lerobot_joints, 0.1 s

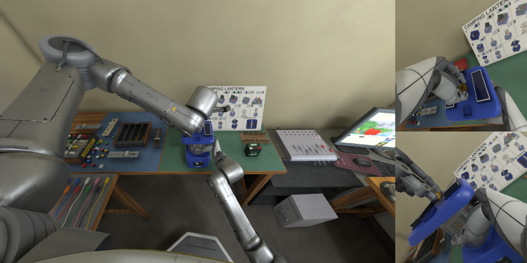R joints 2 2 -37 113 -3 -33 88, 562 75 165, 29 94 -20, 96 -29 -1, 88, tips 10 0 134, 25 105 136, 7 104 136, -11 104 131. L joints 94 45 -95 132 58 -93 133, 562 70 260, 0 -1 -100, -91 -40 0, 21, tips 15 -32 134, 25 -69 135, 7 -68 135, -11 -46 60. Torso joints 782. Base. Head 8 46. Camera 135 11 679, 69 10 -72, 14 -99 0
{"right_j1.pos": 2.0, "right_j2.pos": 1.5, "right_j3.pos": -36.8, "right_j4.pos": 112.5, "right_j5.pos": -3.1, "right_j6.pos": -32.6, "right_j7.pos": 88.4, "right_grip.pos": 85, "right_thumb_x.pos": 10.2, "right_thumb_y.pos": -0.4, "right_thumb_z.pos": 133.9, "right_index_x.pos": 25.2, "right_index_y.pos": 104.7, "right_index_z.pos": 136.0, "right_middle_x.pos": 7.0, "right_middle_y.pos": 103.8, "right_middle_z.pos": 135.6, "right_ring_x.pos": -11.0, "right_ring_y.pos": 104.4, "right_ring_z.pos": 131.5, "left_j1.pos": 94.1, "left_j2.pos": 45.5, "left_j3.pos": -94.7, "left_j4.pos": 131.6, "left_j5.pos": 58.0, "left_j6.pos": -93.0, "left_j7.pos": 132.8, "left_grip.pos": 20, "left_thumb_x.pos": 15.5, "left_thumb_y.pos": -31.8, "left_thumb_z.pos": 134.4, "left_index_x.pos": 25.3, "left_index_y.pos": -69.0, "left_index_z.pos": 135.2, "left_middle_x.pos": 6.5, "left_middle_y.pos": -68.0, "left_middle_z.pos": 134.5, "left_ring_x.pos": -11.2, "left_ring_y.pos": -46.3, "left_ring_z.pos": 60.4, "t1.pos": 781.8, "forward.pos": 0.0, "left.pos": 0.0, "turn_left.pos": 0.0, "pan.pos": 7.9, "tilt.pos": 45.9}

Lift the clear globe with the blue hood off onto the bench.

{"right_j1.pos": 2.0, "right_j2.pos": 1.6, "right_j3.pos": -36.9, "right_j4.pos": 112.5, "right_j5.pos": -3.1, "right_j6.pos": -32.5, "right_j7.pos": 88.3, "right_grip.pos": 70, "right_thumb_x.pos": 3.3, "right_thumb_y.pos": 24.9, "right_thumb_z.pos": 133.1, "right_index_x.pos": 25.2, "right_index_y.pos": 96.7, "right_index_z.pos": 137.0, "right_middle_x.pos": 7.0, "right_middle_y.pos": 94.8, "right_middle_z.pos": 136.2, "right_ring_x.pos": -11.0, "right_ring_y.pos": 100.6, "right_ring_z.pos": 131.5, "left_j1.pos": 94.2, "left_j2.pos": 45.3, "left_j3.pos": -94.6, "left_j4.pos": 131.5, "left_j5.pos": 58.5, "left_j6.pos": -93.3, "left_j7.pos": 132.5, "left_grip.pos": 20, "left_thumb_x.pos": 15.8, "left_thumb_y.pos": -32.8, "left_thumb_z.pos": 133.8, "left_index_x.pos": 25.4, "left_index_y.pos": -71.1, "left_index_z.pos": 135.2, "left_middle_x.pos": 6.6, "left_middle_y.pos": -67.3, "left_middle_z.pos": 133.9, "left_ring_x.pos": -11.2, "left_ring_y.pos": -45.9, "left_ring_z.pos": 60.8, "t1.pos": 781.9, "forward.pos": 0.1, "left.pos": 0.1, "turn_left.pos": 0.0, "pan.pos": 7.9, "tilt.pos": 45.9}
